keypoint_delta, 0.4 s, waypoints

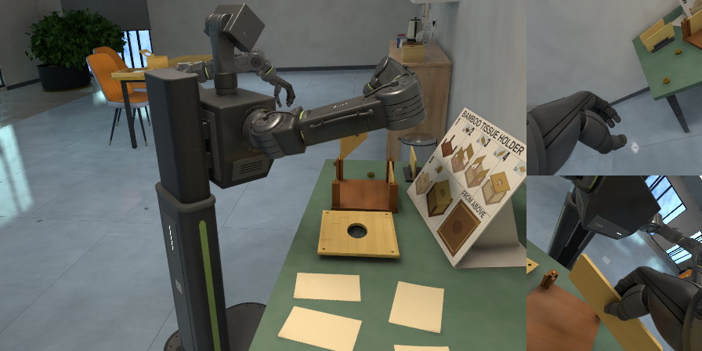R 249 387 1282, 3 100 5, -93 1 36, 2, tips 13 33 105, 18 48 106, 4 45 105, -11 42 102, -24 43 92. L 60 386 1710, 0 100 -1, -99 0 -15, 20, tips 12 -23 104, 18 -55 106, 3 -56 106, -11 -56 102, -23 -58 92. Base. Camera 592, -2 37 93, 100 6 0

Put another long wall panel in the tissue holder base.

R459533497494499508501499494t499513496i499493497m500497498r500498499l500501500 L500500500t500500501i500500500m500500500l500500500 B500500500
